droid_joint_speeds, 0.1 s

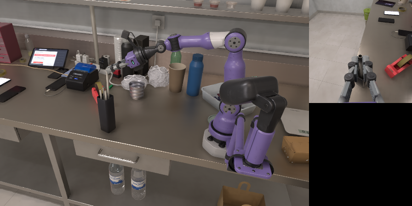R joints 8 2 106 -20 9 -7, 457 20 290, 87 21 -45, 24 -97 1, 7. Camera 118 734 641, 19 -82 -54, -97 -24 3

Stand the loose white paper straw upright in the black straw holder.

[0.01, 0.24, 0.43, 0.01, -0.63, -0.23, 0.93]
